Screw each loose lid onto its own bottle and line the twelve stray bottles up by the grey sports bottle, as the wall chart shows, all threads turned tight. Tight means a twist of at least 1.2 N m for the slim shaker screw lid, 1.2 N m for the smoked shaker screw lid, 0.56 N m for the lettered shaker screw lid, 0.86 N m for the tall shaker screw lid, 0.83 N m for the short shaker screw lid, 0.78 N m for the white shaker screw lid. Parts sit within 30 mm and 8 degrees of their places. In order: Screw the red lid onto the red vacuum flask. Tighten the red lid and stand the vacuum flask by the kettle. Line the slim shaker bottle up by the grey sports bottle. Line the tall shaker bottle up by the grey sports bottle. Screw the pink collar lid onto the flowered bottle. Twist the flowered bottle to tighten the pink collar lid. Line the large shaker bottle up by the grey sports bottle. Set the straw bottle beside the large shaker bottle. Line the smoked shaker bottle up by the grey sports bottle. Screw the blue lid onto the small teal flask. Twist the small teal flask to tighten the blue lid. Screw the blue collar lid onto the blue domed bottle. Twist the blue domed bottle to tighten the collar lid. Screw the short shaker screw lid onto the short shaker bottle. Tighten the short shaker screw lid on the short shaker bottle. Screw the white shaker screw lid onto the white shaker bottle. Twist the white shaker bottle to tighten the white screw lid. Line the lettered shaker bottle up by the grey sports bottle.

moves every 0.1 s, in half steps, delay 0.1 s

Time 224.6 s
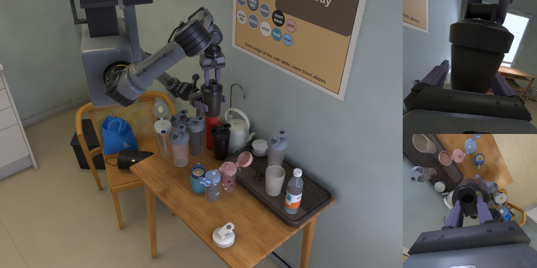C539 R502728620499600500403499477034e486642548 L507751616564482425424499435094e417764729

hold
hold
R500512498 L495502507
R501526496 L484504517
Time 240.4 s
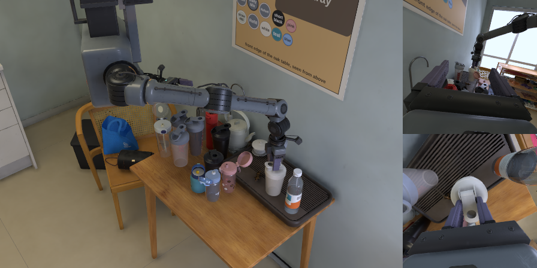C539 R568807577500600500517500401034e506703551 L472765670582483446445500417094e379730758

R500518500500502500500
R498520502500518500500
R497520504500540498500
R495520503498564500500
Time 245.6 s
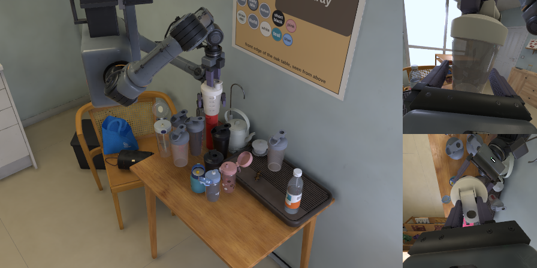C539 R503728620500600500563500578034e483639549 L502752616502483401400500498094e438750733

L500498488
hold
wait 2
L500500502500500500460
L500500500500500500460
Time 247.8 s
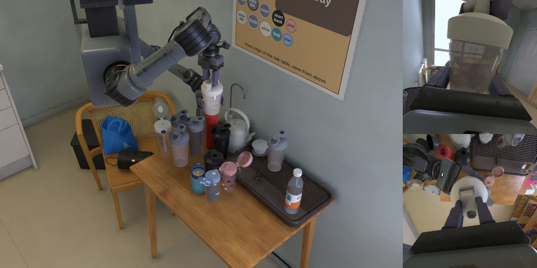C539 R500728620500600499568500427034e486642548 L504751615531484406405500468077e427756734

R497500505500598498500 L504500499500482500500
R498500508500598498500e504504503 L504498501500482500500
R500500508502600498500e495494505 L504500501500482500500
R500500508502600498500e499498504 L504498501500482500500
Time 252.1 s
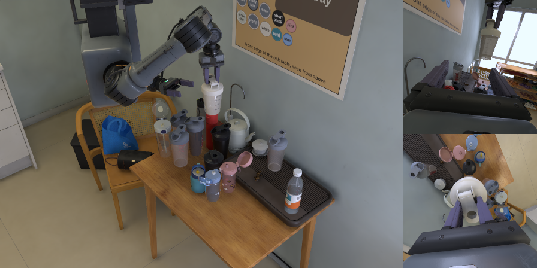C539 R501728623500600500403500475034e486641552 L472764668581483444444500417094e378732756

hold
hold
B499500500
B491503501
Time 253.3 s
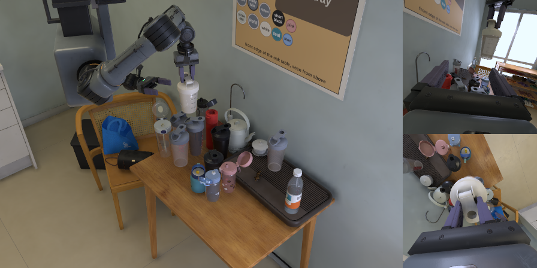C539 R476729628500600500404500473034e462641555 L445765673583483447446500416094e350731759

hold
hold
hold
hold
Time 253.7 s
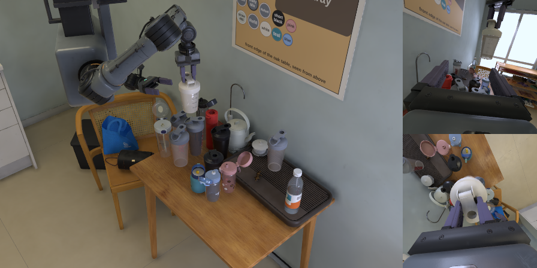C539 R477728628500600500404500473034e463641555 L446765673583483447446500416094e351731759

L500500500
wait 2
R500500500
R497510495500502500500
R494524489500504500500
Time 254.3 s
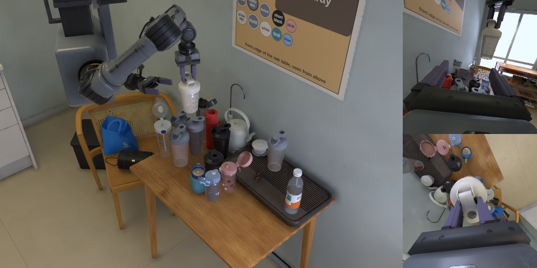C539 R477729627500600500403500474034e463642555 L446765673583483447446500416094e351731759

R492548478500510500500
R487568471500516500500
R484586466500520500500e527542479
R485596462500526500500e528548481
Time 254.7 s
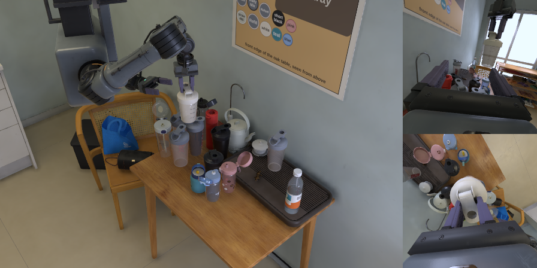C539 R474744621500600500401500485034e468649551 L446765673583483447446500416094e351731759

R484602466500530500500e531554486
R486604471500530500500e532558494
R488604477500530500500e530562502
R493606482500532500500e531568508
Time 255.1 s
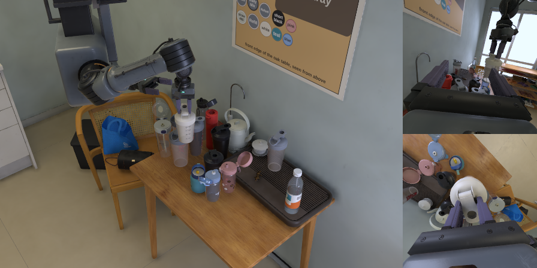C539 R471767615500600500400500508034e475662550 L446765673583483447446500416094e351731759

R496606491500530500500e531574517
R498604498500528500500e526570522
R500598500500524500500e521564518
R500584500500518500500e517560518
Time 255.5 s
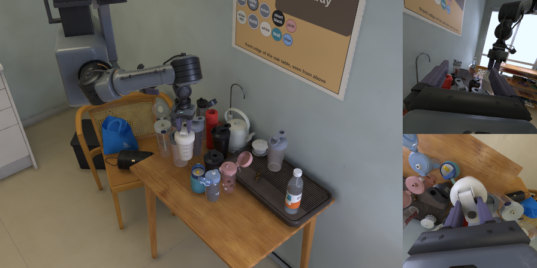C539 R471791613500600500404500529034e481678554 L446765673583483447446500416094e351731759

R500558500500510500500e511542508
R500534500500506500500e505526505
R500514498e502510502
R502502500
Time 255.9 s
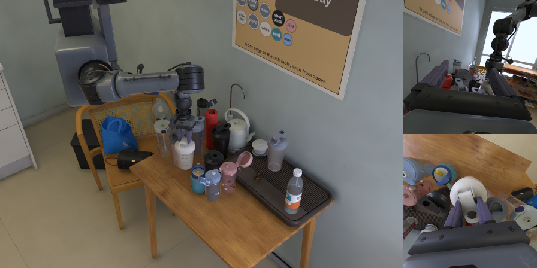C539 R471800613500600500406500535034e482685556 L446765673583483447446500416094e351731759

hold
hold
hold
R500508500500502500500
R500520500500506500500e503530495
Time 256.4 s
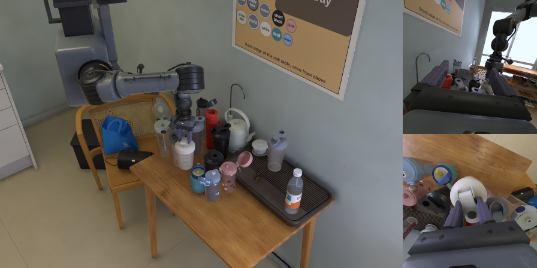C539 R471800613500600500406500535034e483685556 L446765673583483447446500416094e351731759

R500536502502510500500e503552486
R500550500502514498500
R498552498500510500500
R500546500500504500500
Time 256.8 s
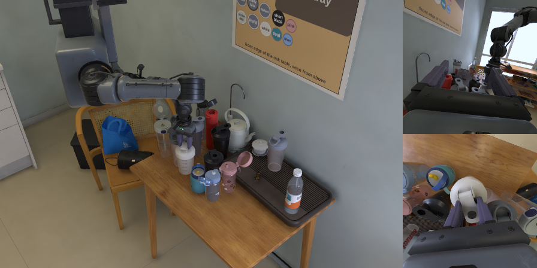C539 R471810613500600500409500542034e483696555 L446765673583483447446500416094e351731759

R500538500
R500526500
R500518500
R500512500
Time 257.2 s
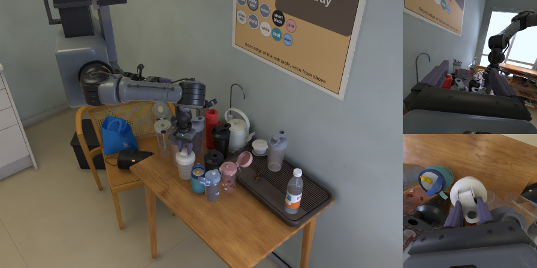C539 R471817613500600500410500543034e483700556 L446765673583483447446500416094e351731759

hold
hold
R500502502500500500522
hold
hold
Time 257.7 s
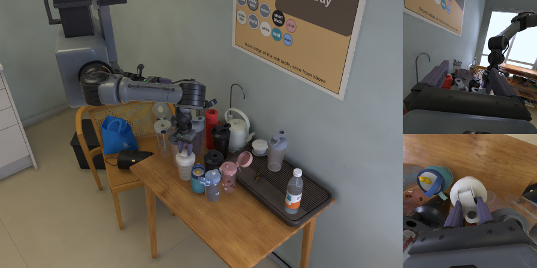C539 R471817613500600500410500543034e483701557 L446765673583483447446500416094e351731759

R500502500
hold
hold
hold
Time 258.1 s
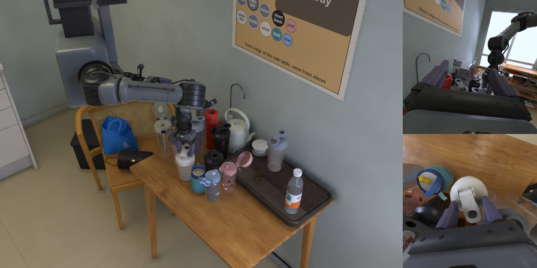C539 R471818613500600500410500543056e483702557 L446765673583483447446500416094e351731759

hold
hold
R500490500
R500478500
R502462500e501468494
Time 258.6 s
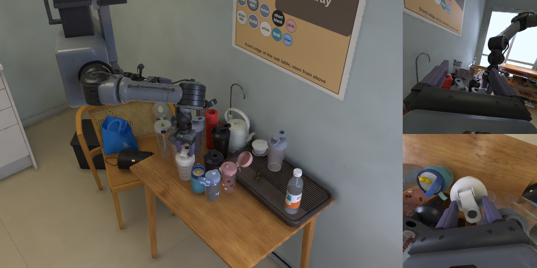C539 R471817613500600500410500543056e483701557 L446765673583483447446500416094e351731759

R502452498
R509454496
R518462491500502500500
R540468484500508500500
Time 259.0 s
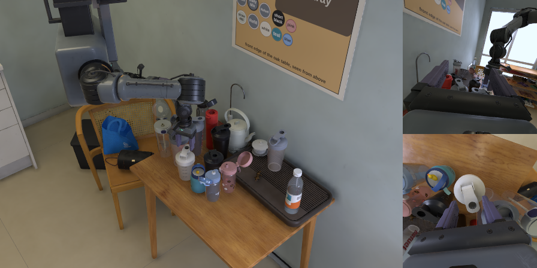C539 R472807613500600501410500543056e483693553 L446765673583483447446500416094e350731759

R562472476500514500500
R571476473500514500500e493478474
R564478474500512500500
R547484481500508500500
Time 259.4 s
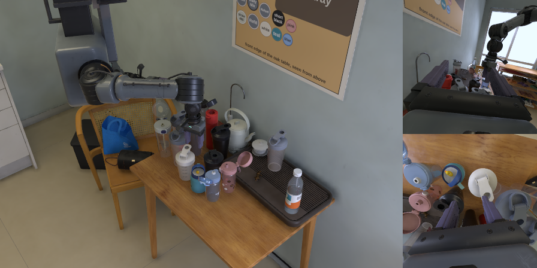C539 R483801609500600501414500550056e482689548 L446765673583482447446500416094e351731759

R527490489500506500500
R513496495
R504498499
hold
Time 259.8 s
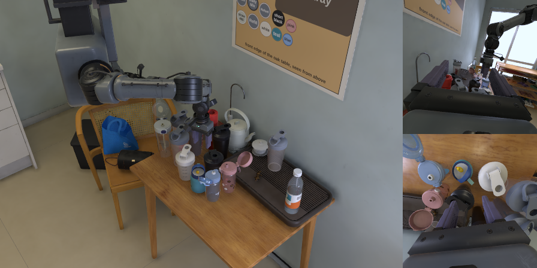C539 R491799606500600501416500554056e481688545 L446765673583483447446500416094e350731759

hold
B501500501
B508496511
B521491528
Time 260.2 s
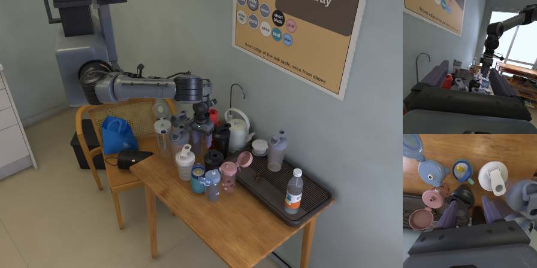C539 R491799607500600501415500553056e483687546 L446765674583483448447500415094e350731758

B534487545
B542484554
B542484554
B534487545
